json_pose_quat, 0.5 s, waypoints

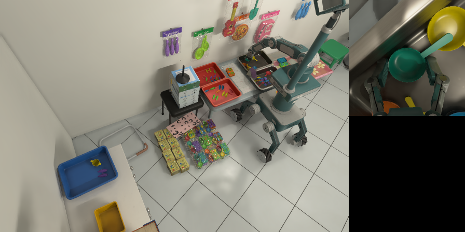R 640 -79 416, 25 -18 -95, -59 -81 0, 47. Base. Camera -776 1476 2307, 48 -25 -84, -42 -91 2
{"arm": {"position": [0.640, -0.079, 0.416], "rotation": [0.050, 0.940, -0.305, 0.148], "gripper": 0.047}, "base": [0.000, 0.000, 0.000]}

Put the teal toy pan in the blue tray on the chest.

{"arm": {"position": [0.608, -0.036, 0.532], "rotation": [0.044, 0.947, -0.280, 0.149], "gripper": 0.041}}
